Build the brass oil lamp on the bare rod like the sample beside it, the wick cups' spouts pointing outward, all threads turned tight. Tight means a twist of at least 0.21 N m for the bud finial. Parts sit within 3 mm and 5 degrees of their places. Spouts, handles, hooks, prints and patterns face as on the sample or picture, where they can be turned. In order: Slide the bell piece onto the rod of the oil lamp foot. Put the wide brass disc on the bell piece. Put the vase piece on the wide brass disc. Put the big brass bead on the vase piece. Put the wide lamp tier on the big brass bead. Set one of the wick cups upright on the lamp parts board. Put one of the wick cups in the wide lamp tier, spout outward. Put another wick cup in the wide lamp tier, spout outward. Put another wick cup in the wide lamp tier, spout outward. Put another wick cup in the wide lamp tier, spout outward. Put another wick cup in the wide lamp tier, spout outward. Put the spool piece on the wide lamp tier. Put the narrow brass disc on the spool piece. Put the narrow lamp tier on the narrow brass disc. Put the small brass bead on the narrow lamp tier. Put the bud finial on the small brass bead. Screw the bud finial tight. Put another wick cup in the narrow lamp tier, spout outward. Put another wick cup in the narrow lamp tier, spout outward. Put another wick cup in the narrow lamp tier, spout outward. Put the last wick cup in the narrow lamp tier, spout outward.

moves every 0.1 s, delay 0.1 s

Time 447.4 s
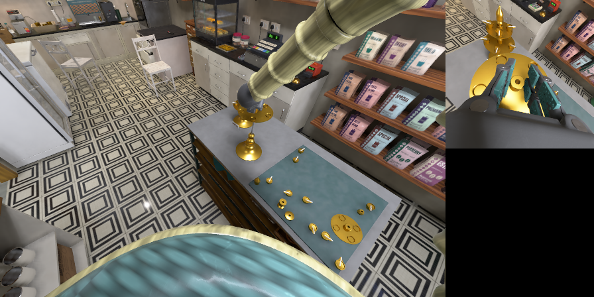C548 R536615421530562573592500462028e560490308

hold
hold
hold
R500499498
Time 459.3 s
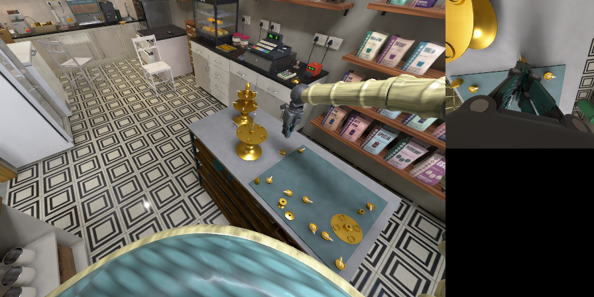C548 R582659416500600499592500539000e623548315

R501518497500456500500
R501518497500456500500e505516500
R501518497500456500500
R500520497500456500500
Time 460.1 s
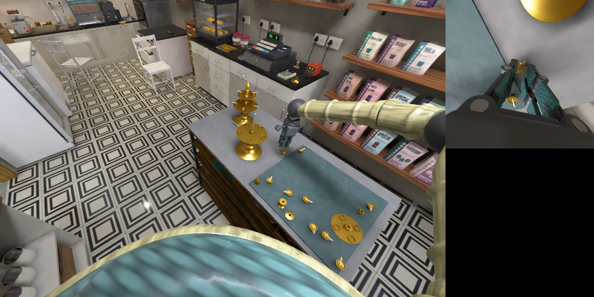C548 R583677413500600499491501600044e627565315

R500514500501492500500
R499509500
hold
R500499500
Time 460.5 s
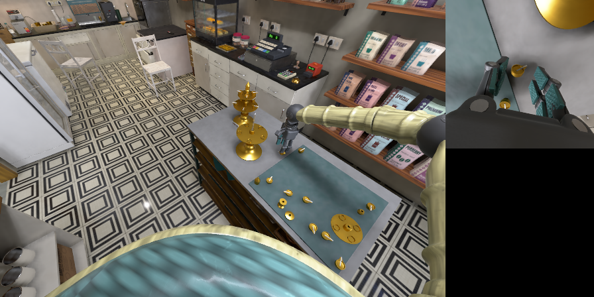C548 R583680413500600500488500599053e627567315

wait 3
R500500500
hold
R500500500
hold
R500500500
hold
R500503499500499500500
R500508499500498500500
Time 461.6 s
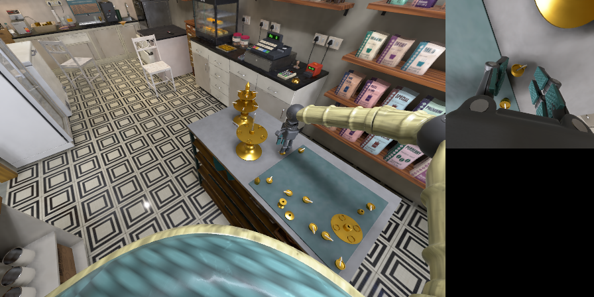C548 R583681413500600500487500599053e627568315

R499514499500498500500
R499517499500498500500
R499516498
R500512499
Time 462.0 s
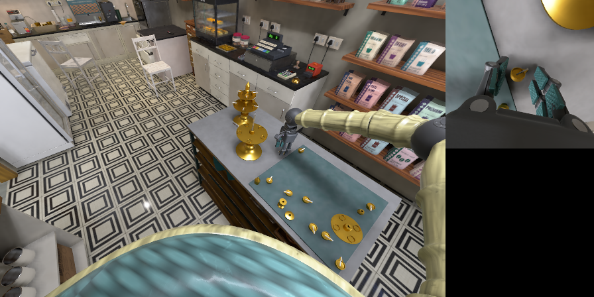C548 R583687413500600499485501599053e627572316

R500509500
R500509500
R500507500
hold
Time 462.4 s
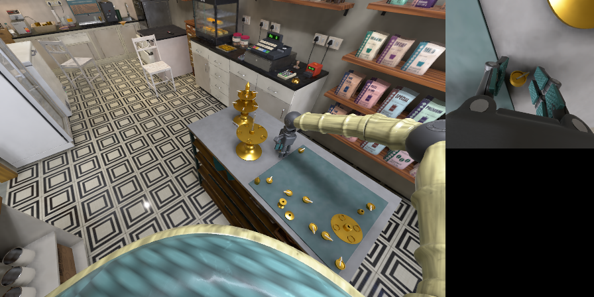C548 R583691413500600499485500599053e626574316

hold
R499500500500500500460
R499500500500500500460
R500500500500500500460
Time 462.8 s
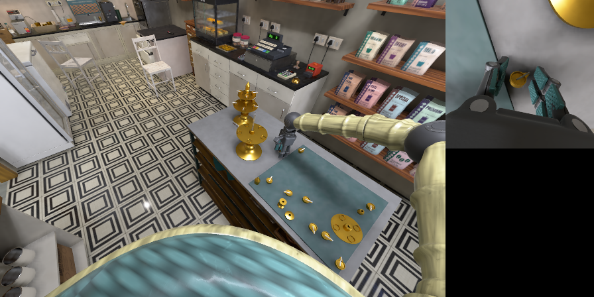C548 R583691413500600499485500599034e626574317

R500499500500500500465
R500498499
R499491500
R500484500
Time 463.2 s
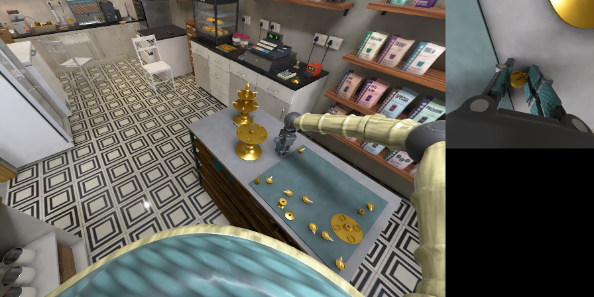C548 R583690413500600499485500599031e626573316

R501481499502504500500
R502482497505508501500
R503484496507511502500
R504488495509513502500
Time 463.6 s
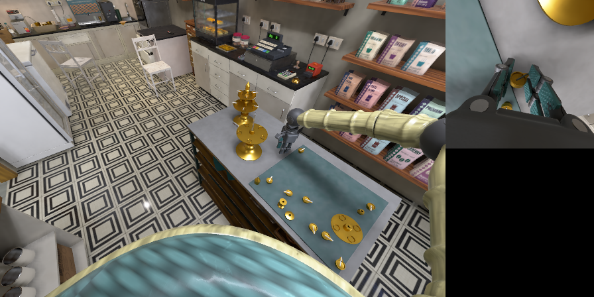C548 R584682412499600506495494600031e631567313

R505491495510515503500
R505493495510516504500
R505494495509516505500
R505496495509515505500
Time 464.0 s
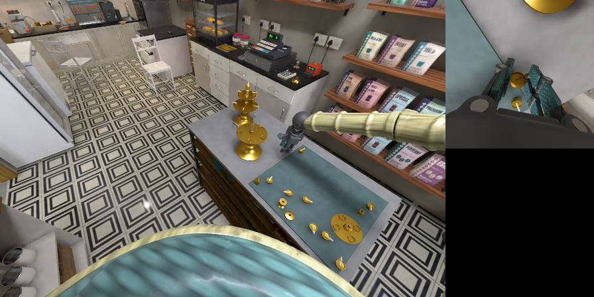C548 R586679410497598521519480596031e638561306

R505497495510515506500
R505496495510515506500
R505497494509515507500
R505498494509515507500
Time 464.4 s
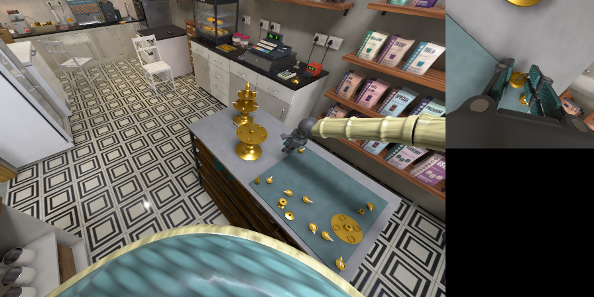C548 R588678408495593536542470585031e644559300

R505498495510514508500
R505498495510514508500
R505499494509514509500
R505499494509514510500
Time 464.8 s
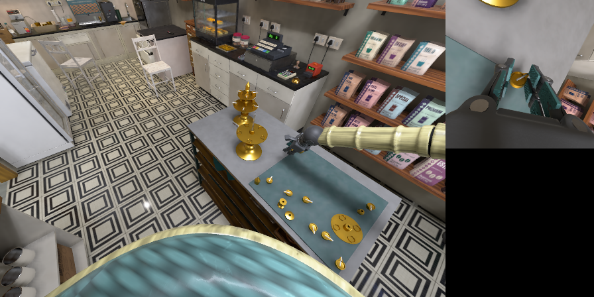C548 R591677405493586550563465569031e651561292

R505499495510513510500
R505499495510513511500
R505500495509513512500
R505500495509512512500
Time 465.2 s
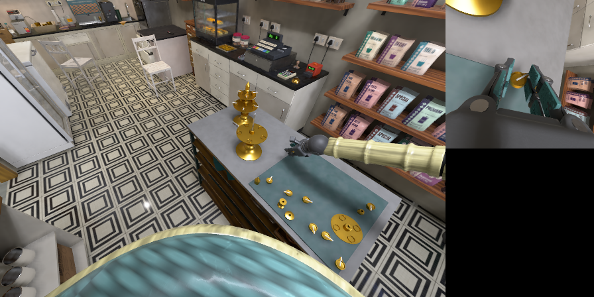C548 R593677403491578563581468550031e659574281

R505500495510511512500
R505500495510511512500
R505501494509511513500
R505501494509511513500
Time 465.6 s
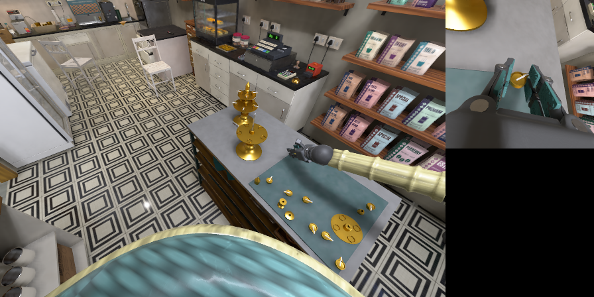C548 R595677401490567574592479532031e666590268

R505503495510510514500
R505504495509509514500
R505506495508507512500
R504507496507506509500
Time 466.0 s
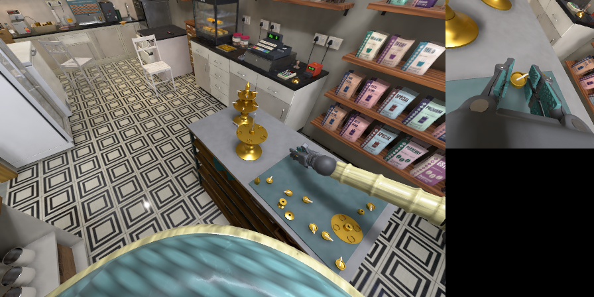C548 R598679399488554584599496516031e668607256

R501511498504504506500
R500513499502502503500
R500509500
hold
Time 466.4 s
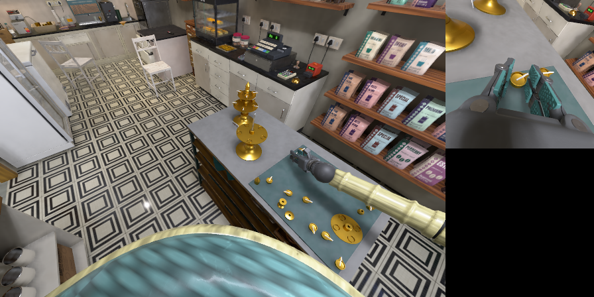C548 R598683398489551586599500513031e667615252

hold
hold
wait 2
R499501500
R499503500
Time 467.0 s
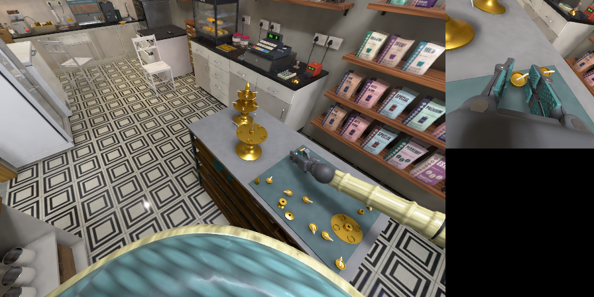C548 R598683398489551585599500513031e667615253

R499504500
R499505500
R500505500
R500505500
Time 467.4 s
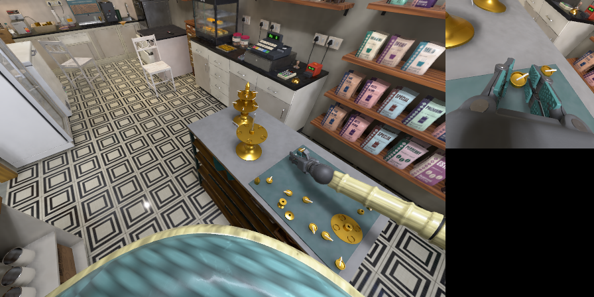C548 R598685398489551585599500513031e666617253

R499505500
R499505500
R500505500
R500505500
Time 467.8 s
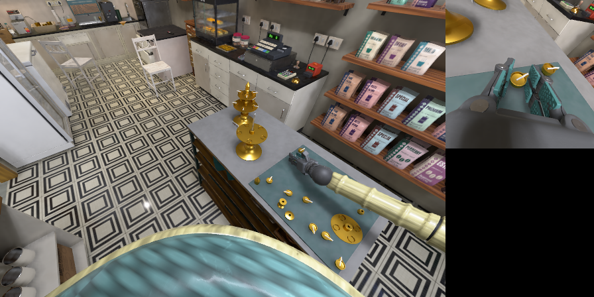C548 R598688398489551585599500513031e666618252

R499504500
hold
R500500500
hold
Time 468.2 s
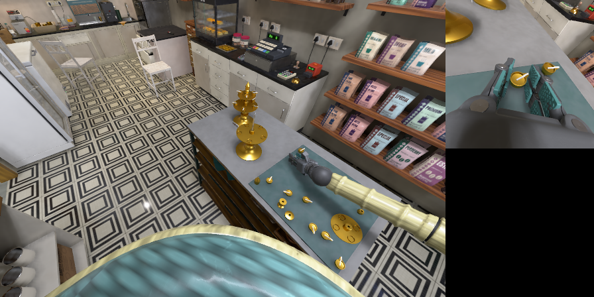C548 R598688398489550586599500513031e666619252

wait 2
R499500500
hold
R499500500500500500523
hold
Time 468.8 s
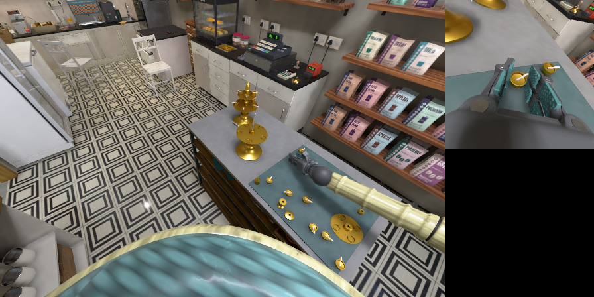C548 R598688398489550586599500513032e665618252

hold
hold
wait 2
R500495500
R500487500
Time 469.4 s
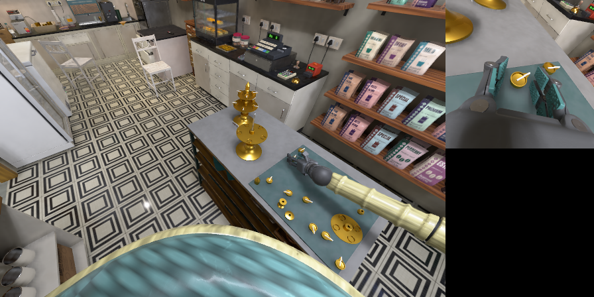C548 R598688398489551586599500513054e666618252

R500479500497501501500
R499473501492503504500
R499475501486507507500
R499483502479511510500
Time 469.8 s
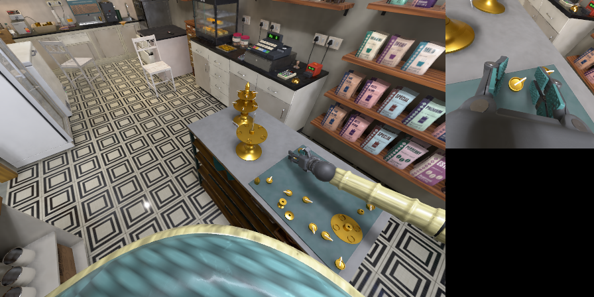C548 R598678399490559580599507508054e668606257

R499491502474514512500e495456533
R500496502470517512500e489469536
R500501501467521511500e484482538
R499504501465524510500
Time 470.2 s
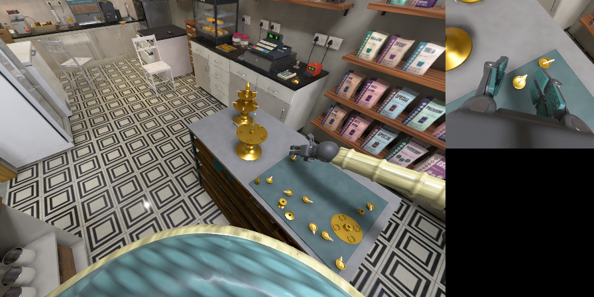C548 R599675399493582557596520482054e664592271

R498506501464527507492
R498508501467527504500
R498510501472523501500
R499513500481516499500
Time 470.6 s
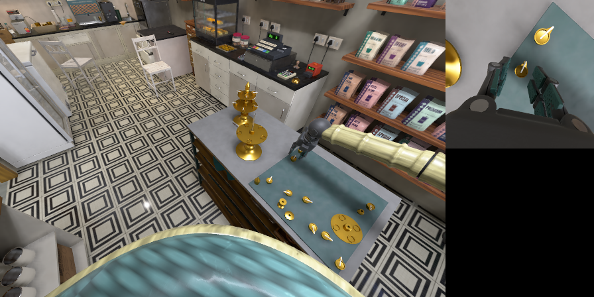C548 R598679399498600509577507437046e652589290

R499515500490508499500
R500512499496503499500
hold
R500500500
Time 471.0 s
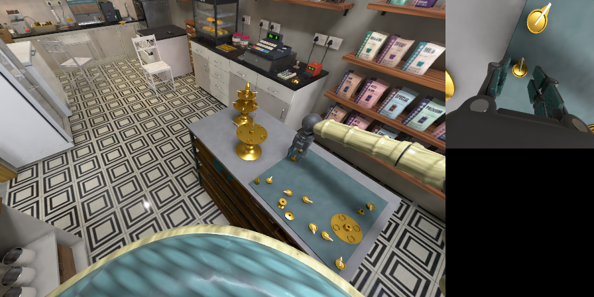C548 R598684399500600500572500431046e648591295

hold
hold
R500502501500499500500
R500505501500497500500e499507500
R499508500500495500500
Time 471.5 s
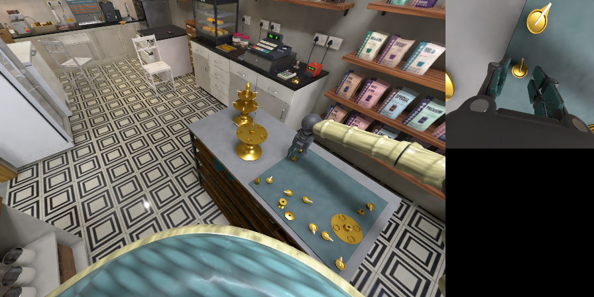C548 R598684399500600500573500432046e648592295

R499509500500495500500
R499509500500497500500
R499510500500498500500
R500507500500498500500
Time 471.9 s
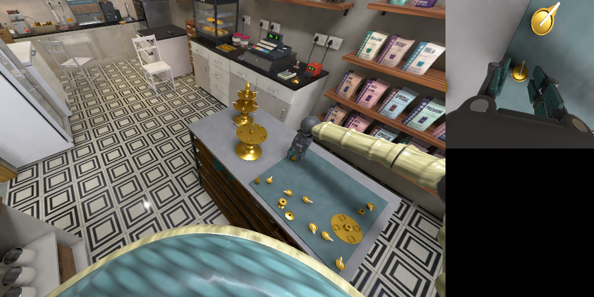C548 R598689399500600499577500436046e647594295

hold
R500500500
R499500500500500499460
R499500500500500499460
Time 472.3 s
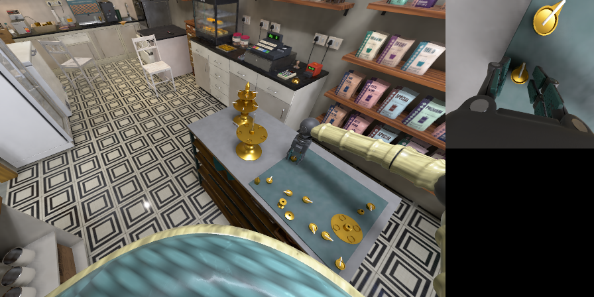C548 R598690399500600499578500437046e647595296

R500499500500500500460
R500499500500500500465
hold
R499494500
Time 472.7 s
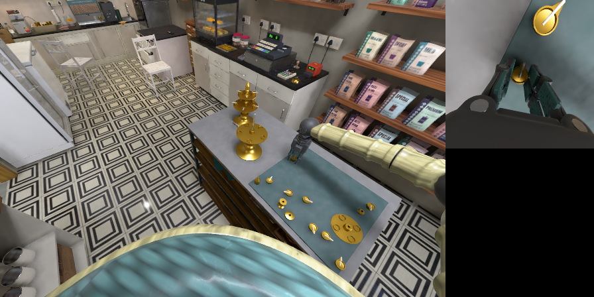C548 R598690400500600499578499437029e647595296

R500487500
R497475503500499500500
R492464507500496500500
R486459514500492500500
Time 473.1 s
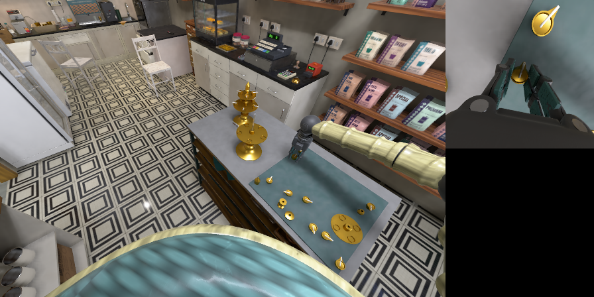C548 R597682400500600500579499438030e647589296

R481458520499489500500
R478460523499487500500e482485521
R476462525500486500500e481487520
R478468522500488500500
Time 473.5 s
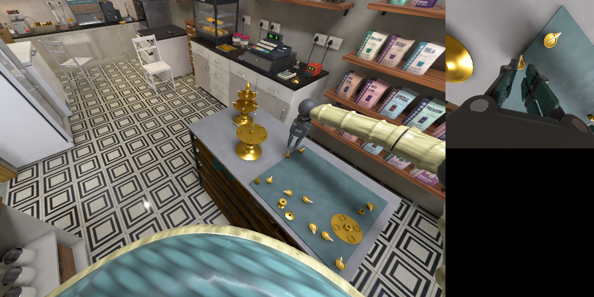C548 R588663410500600499589499455000e641582304

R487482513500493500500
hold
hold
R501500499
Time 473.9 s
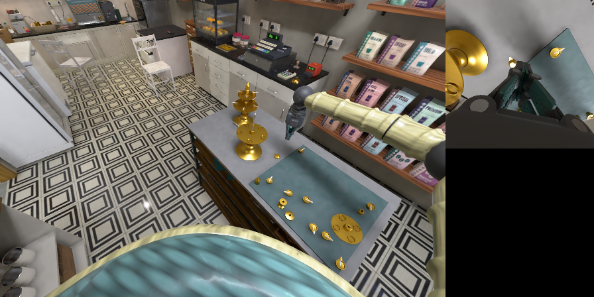C548 R585658414500600499592499461000e638580307

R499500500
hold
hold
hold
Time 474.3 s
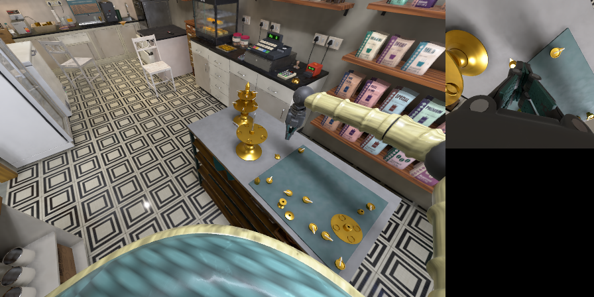C548 R585658414500600499592499461000e638580307

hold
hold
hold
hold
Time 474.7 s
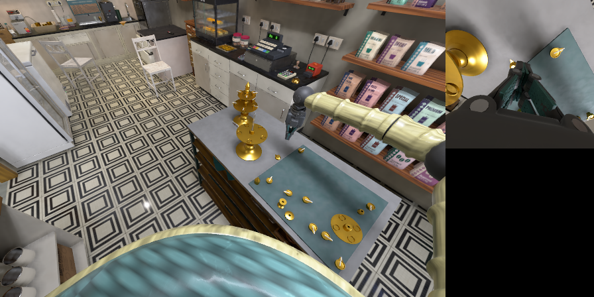C548 R585658414500600499592499461000e637580307

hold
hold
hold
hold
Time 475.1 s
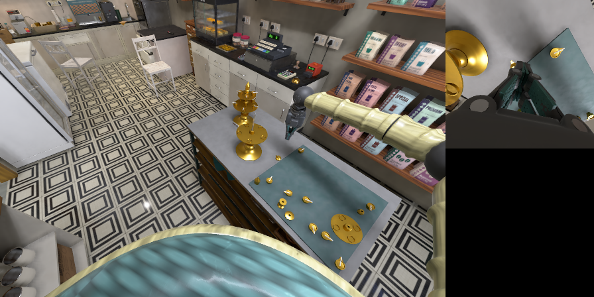C548 R585658414500600499592500461000e637580307

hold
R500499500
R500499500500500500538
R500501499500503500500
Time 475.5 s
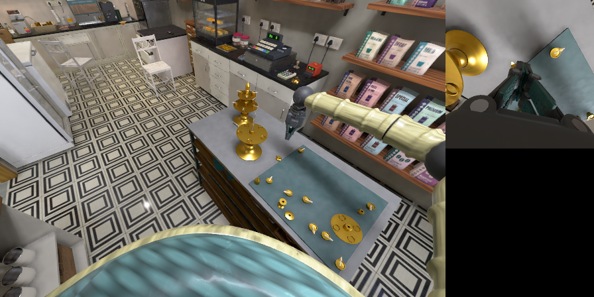C548 R585658414500600499592500461000e637580307

R499504497499507500500
R499508495498513501500
R499510494498519502500
R500511493498524502500
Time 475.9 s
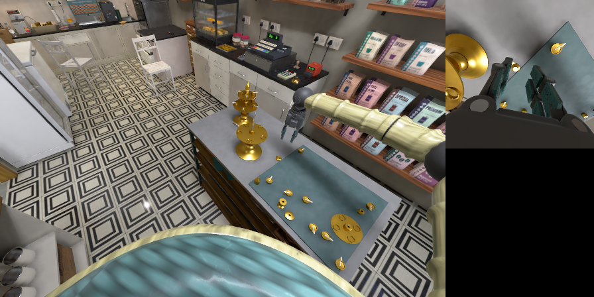C548 R585660412499600497585499448038e638582307

R499512492498526502500
R499512492498527502500
R499512493498527502500
R499511493498526503500e506511493
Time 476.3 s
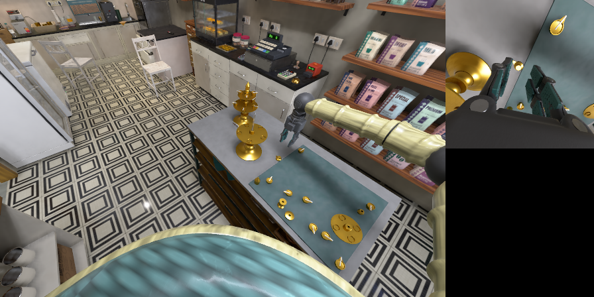C548 R585666409495600496558499419038e640584305

R499512492498526503500
R499513492499527503500
R499512493500527503500
R499513493500527504500
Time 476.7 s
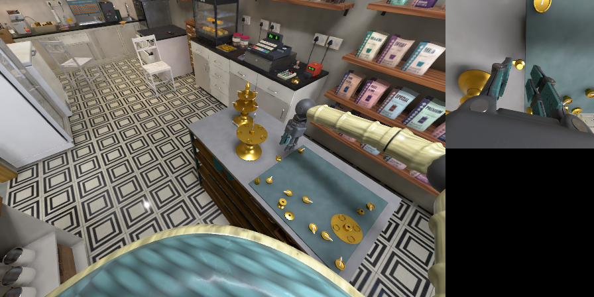C548 R584671406489599497522499402038e643589301

R499515493500527504500
R500516494500524503500
R499516495500521503500e506513491
R499516496500514502500
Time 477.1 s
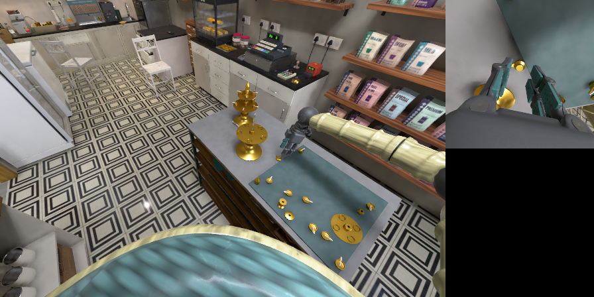C548 R584679403484599502481499402038e646593297

R500517498500507501500
R499511500500503500500
hold
hold
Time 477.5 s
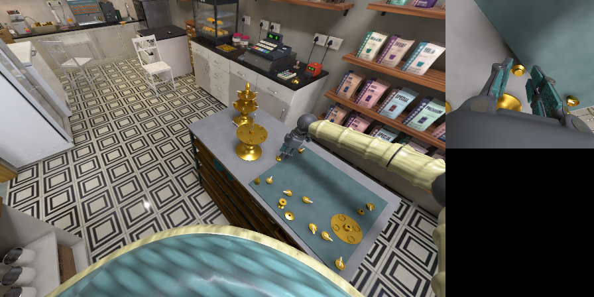C548 R584684402483599504474499403038e646596296

hold
hold
R501501500500498500500
R501503500500496500500
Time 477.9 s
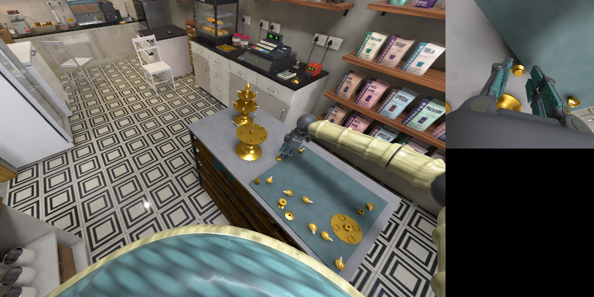C548 R584684402483599504474499403038e646596296

R500506500500496500500
R499509500500496500500
R499510500
R500509500
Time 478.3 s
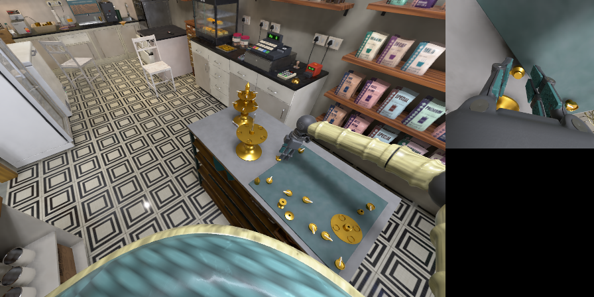C548 R584687402483599502480499402038e645598297

R500508500
R500508500500500500462
hold
hold
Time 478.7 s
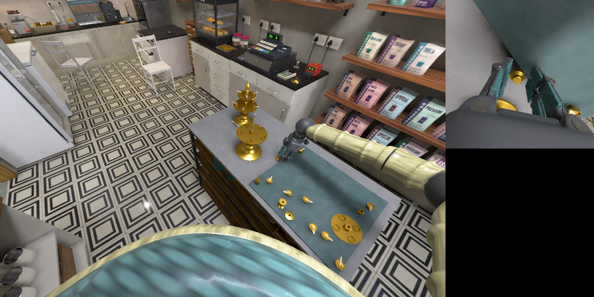C548 R584691402483598502480499402024e645599297

hold
hold
R500497499500499499500
R500489500500498498500
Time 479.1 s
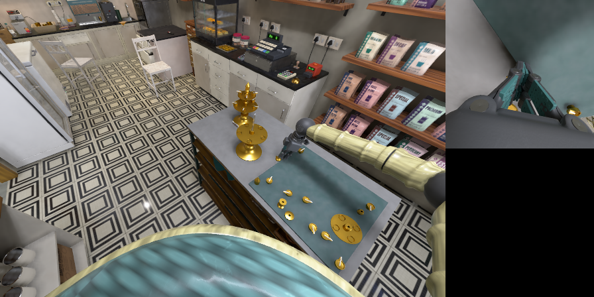C548 R584690402483598502480499402000e645599297

R503486498500494494500
R506488496499488490500
R507492497499487489500
R504497499
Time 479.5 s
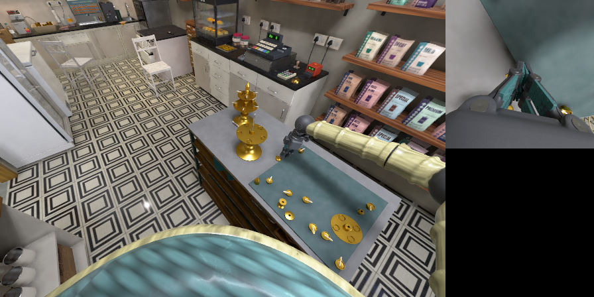C548 R586685401495600500495500400000e644592299

hold
R500500500500500500540
R499497500500498499540
R499494500500495497540
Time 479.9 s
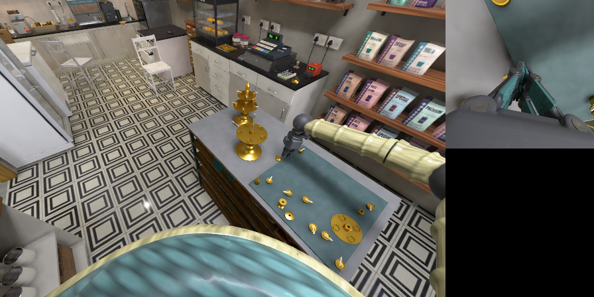C548 R587685401496600500496500400004e644592300

R499493500500489494530
R498495500500482490500
R498497500502476487500
R497498501504473486500
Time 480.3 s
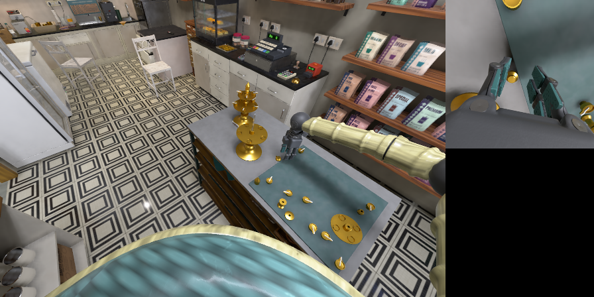C548 R586683401510600502522500402044e641587303

R498498501505472485500
R498499501506471485500
R497499501508471487500e502490499
R496499501510472488500
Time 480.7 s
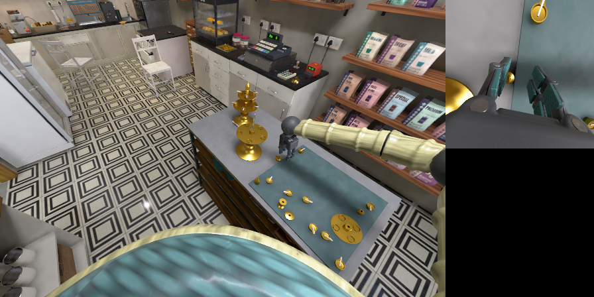C548 R585681402526595519561500421044e641580304

R497500501511472489500
R497499501512472490500
R497500501513472492500
R496500501514471494500
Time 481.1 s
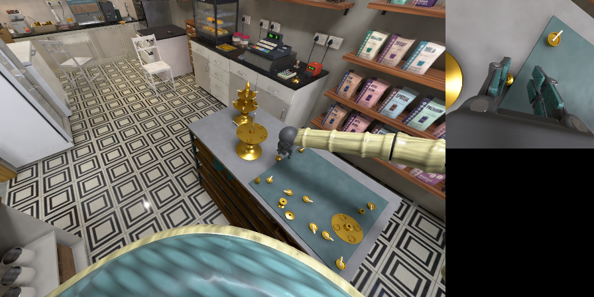C548 R584681403527586544586500448044e645576299

R497500501514471495500
R496500501515471496500
R495500501516471498500
R496501501516472500500
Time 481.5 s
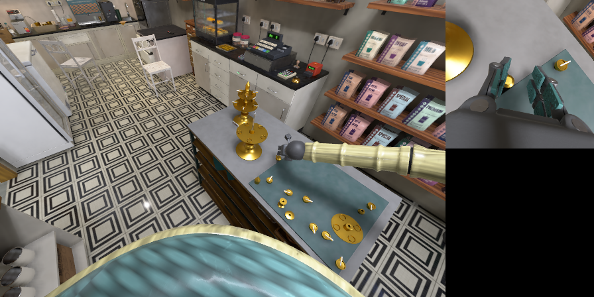C548 R582680403508572569599499489044e654579289

R496501501516472502500
R496502501515471504500
R497502500514474505500
R498502500512478505500
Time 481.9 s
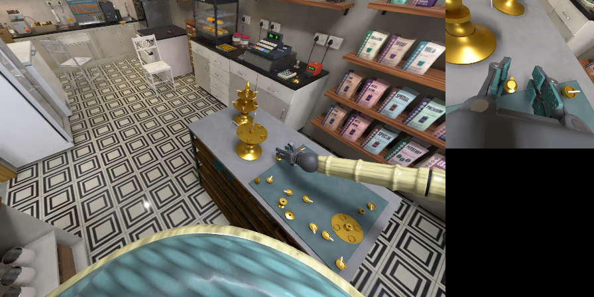C548 R580681404470553580594500535044e662591275

R499503499508484504500
R501505500505489503500
R500504501503495502500
hold
